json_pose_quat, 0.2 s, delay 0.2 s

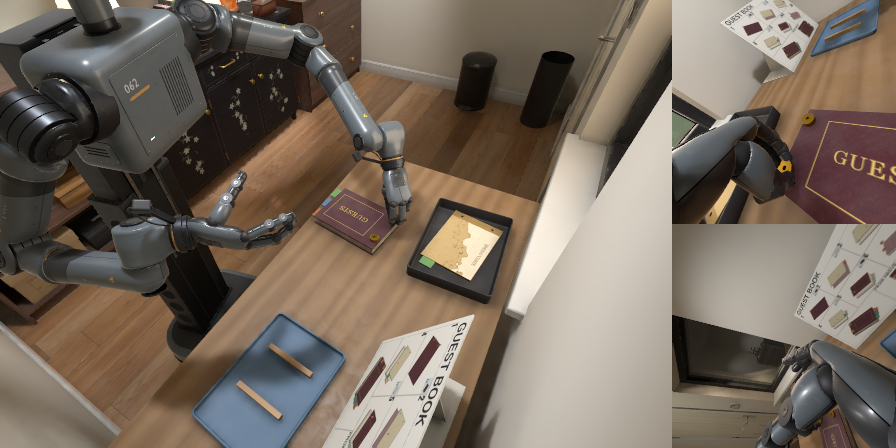R 430 -171 363, 41 89 21, 87 -32 -38, 96, tips 17 -13 122, 29 106 123, 6 107 125, -18 107 121. L 610 149 47, -1 1 -100, -55 84 2, 14, tips 16 -34 122, 25 -63 124, 6 -65 124, -13 -42 57. Camera 717 -585 812, -24 64 -73, 95 30 -5
{"right": {"position": [0.430, -0.171, 0.363], "rotation": [0.539, -0.587, -0.229, -0.560], "gripper": 0.096, "thumb": [0.017, -0.013, 0.122], "index": [0.029, 0.106, 0.123], "middle": [0.006, 0.107, 0.125], "ring": [-0.018, 0.107, 0.121]}, "left": {"position": [0.610, 0.149, 0.047], "rotation": [0.003, 0.285, -0.959, -0.008], "gripper": 0.014, "thumb": [0.016, -0.034, 0.122], "index": [0.025, -0.063, 0.124], "middle": [0.006, -0.065, 0.124], "ring": [-0.013, -0.042, 0.057]}}

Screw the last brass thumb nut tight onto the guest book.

{"right": {"position": [0.430, -0.171, 0.364], "rotation": [0.539, -0.587, -0.229, -0.559]}, "left": {"position": [0.613, 0.150, 0.047], "rotation": [-0.004, -0.042, -0.999, -0.006], "gripper": 0.000, "thumb": [0.022, -0.069, 0.103], "index": [0.023, -0.043, 0.116], "middle": [0.006, -0.043, 0.114], "ring": [-0.013, -0.041, 0.058]}}
